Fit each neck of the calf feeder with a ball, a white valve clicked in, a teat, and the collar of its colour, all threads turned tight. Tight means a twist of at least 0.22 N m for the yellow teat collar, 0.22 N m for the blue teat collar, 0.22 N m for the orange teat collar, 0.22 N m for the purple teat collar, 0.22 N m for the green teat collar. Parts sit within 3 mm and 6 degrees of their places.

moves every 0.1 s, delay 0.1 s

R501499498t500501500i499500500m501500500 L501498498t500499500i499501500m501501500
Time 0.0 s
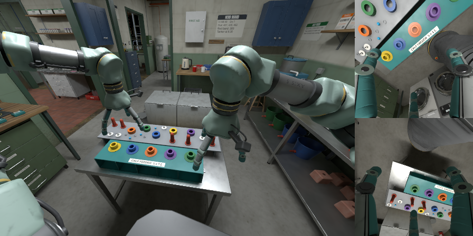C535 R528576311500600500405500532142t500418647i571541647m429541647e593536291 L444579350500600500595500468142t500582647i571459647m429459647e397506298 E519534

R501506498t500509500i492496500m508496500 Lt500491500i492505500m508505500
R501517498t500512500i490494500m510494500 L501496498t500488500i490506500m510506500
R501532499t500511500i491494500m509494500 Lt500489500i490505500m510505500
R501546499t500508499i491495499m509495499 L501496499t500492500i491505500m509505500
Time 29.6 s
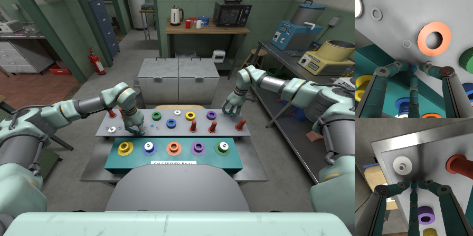C551 R577633368500600500435500424022t500481647i517510647m483509647e609560306 L449633335500600500526500597026t500521646i518489646m481489646e388575299 E500550

R499502499500497500500t500505500i495497500m505497500 L500502498500498500500t500496500i496503500
R499500498500497500500t500505500i495497500m505497500 L500500499500497500500t500496500i496503500m504502500
R500499498500497500500t500501500i498499499m502499499 L500499499500496500500t500496500i496503500m504502500
R500499498500497500500t500504498i493496496m507496496 L500499499500496500500t500496500i496502500m504502500
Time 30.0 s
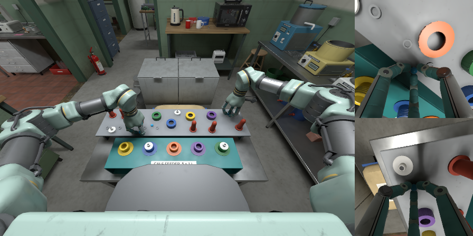C551 R577634369500600500438500422012t500486647i512507648m488507648e608561306 L449635335500600500523500597015t500515646i513493647m485491646e388577299 E500550

R500499499500496500500t500508495i488493492m512493492 L500498499500497500500t500498500i498501500m501501500
R500494499t500511494i486492491m515492491 L500493499500498500500t500497498i495503497m505503497
R500487499m514492492 L500487498t500493496i490506493m510506494
R498475497 L498475496t500490494i486508491m513508492
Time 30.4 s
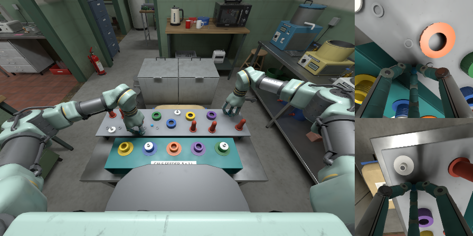C551 R577634368499600500441499420010t500487646i511506646m489506646e608560306 L449634335500600500520500598012t500514646i512494647m487492646e388577299 E500550

R495465493500501500500i487493493 L496466490500501500500t500490495
R485460483 L489463475500502500500i488507493
R475460472 L483467460500503500500
R465467461500501500500 L477478447
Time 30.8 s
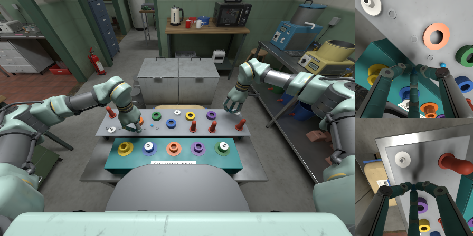C551 R574623365499600500440499420010t500487646i511506646m489506646e610555305 L447624330500600500521500598010t500513646i511494646m487493646e386571298 E500550

R459475455 L476489443500502500500
R457484452500502500500 L479499450500502500500
R456489451 L485506463500502500500
R456493451 L492508479499502500500
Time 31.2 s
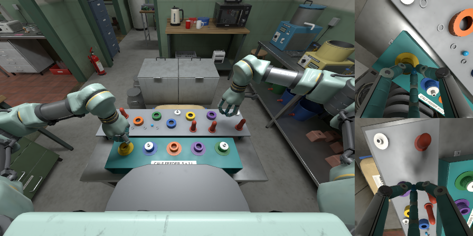C551 R561615351500600500439500421010t500487646i511506646m489506646e613551303 L440620313500600501524499597010t500513646i511494646m487493646e376568288 E500550

R456496451499501500500 L497509490499502500500
R456499451
R456499451499501500500
R455499450500501500500 L500500499
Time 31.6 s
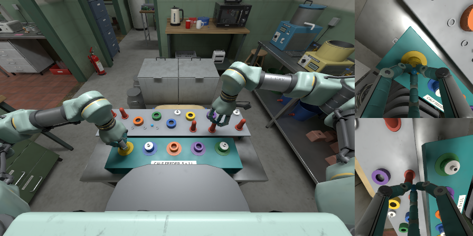C551 R546614335500600500438500422010t500487646i511506646m489506646e611551305 L438623310500600500526500597010t500513646i511494646m487493646e373570284 E500550

R456499450
R456502451500501501500
R460508454
R469516465499502501500
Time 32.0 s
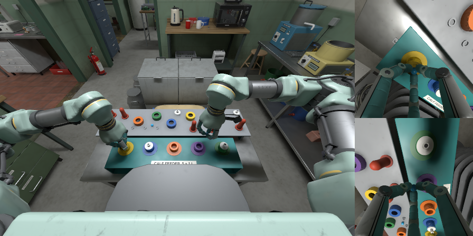C551 R531615318500600500437501422010t500487646i511506646m489506646e603554311 L438623310500600500526500597010t500513646i511494646m487493646e373570284 E500550

R480521477
R491520488
R497515494i488492493m513493492
R500508498
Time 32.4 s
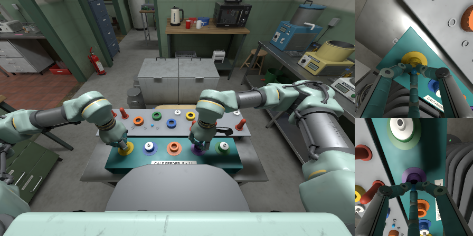C551 R525621310500600500436500423010t500487646i511506646m489506646e595560315 L438623310500600500526500597010t500513646i511494646m487493646e373570284 E500550

hold
hold
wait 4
R502499499 L502498499
hold
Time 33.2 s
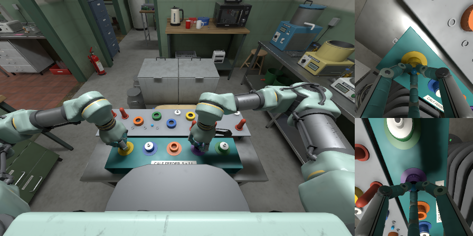C551 R524623310500600500436499423010t500487646i512506646m489506646e595562315 L438623310500600500526500597010t500513646i511494646m487493646e373570284 E500550

hold
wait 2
R501499499500502500500t500505498i493496497m506496497 L500499499500501500500t500495498i494503497m506504497
R501499499500503500500t500499500i499500500m501500500 L500499499500503500500t500501500i499500500m501500500
R500499499500504500500t500498500i501501500m499501500 L500499499500504500500t500501500i501499500m499499500
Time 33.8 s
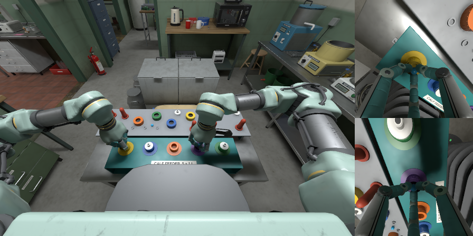C551 R525623310500600500436499423010t500487646i512506646m489506646e595562315 L439623310500600500526500597010t500513646i511494646m487493646e373570285 E500550

R500498499500503500500t500497500i502501500m498501500 L501498499500504500500t500503500i502499500m498499500
R501492500t500497499i503502499m497502499 L502493500500506500500t500503500i503498500m497498500
R503486502t500493500i507504500m492505500 L504488503500508500500t500508500i508495500m493496500
R509480510t500485500i514508500m486508500 L510486512501512501500t500510500i510494500m492495500
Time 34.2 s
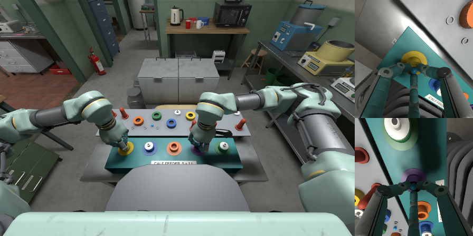C551 R525623310500600499433499426016t500483646i514508647m487507647e595562315 L439623310500600499531500595016t500516646i513493646m485491646e373569285 E500550

R517478519500499500500t500488500 L518489523501515501500t500509500m493496500
R526481532t500492500i508505500 L526493534500517500500
R533487540500498500500 L531496542500518500500
R538493546 L533498545500518500500
